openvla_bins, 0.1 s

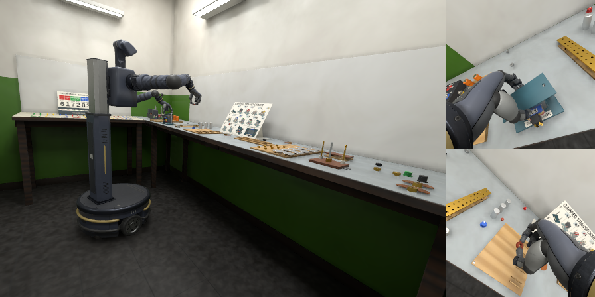R -234 -353 1677, -8 98 19, 69 -9 72, 5, tips 18 31 106, 18 59 108, 6 44 68, -10 41 61, -22 40 55. L -560 -352 2075, 10 99 7, -71 12 -69, 53, tips 15 -13 124, 24 -81 125, 6 -81 125, -10 -40 59, -22 -40 53. Base. Camera 1025, 8 -98 -19

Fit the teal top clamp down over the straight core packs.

128 128 128 128 128 128 6 128 128 128 128 128 128 128 128 128 128 128 128 128 128 128 129 127 127 130 126 133 100 128 128 128 128 128 128 128 128 128 128 128 128 128 128 128 128 128 128
